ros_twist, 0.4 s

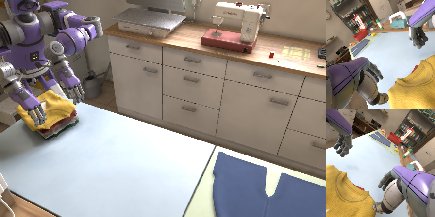R 618 -252 128, 0 0 -100, 97 22 0, 40, tips 15 19 124, 21 74 125, 4 75 125, -12 75 121. L 598 -79 129, 0 0 -100, -100 -2 0, 40, tips 15 -19 124, 21 -74 126, 4 -74 126, -13 -75 122. Base. Camera 1596 -506 850, -56 56 -61, 71 70 0

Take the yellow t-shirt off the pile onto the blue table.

right_twist: {linear: {x: 0.002, y: 0.002, z: -0.006}, angular: {x: 0.00, y: 0.03, z: 0.00}}
right_gripper: {position: 0.040}
right_thumb: {thumb_x: 0.000, thumb_y: 0.000, thumb_z: 0.000}
right_index: {index_x: 0.000, index_y: 0.000, index_z: 0.000}
right_middle: {middle_x: 0.000, middle_y: 0.000, middle_z: 0.000}
right_ring: {ring_x: 0.000, ring_y: 0.000, ring_z: 0.000}
left_twist: {linear: {x: 0.000, y: -0.004, z: -0.005}, angular: {x: 0.00, y: 0.03, z: 0.00}}
left_gripper: {position: 0.040}
left_thumb: {thumb_x: 0.000, thumb_y: 0.000, thumb_z: 0.000}
left_index: {index_x: 0.000, index_y: 0.000, index_z: 0.000}
left_middle: {middle_x: 0.000, middle_y: 0.000, middle_z: 0.000}
left_ring: {ring_x: 0.000, ring_y: 0.000, ring_z: 0.000}
cmd_vel: {linear: {x: 0.000, y: 0.000}, angular: {z: 0.000}}
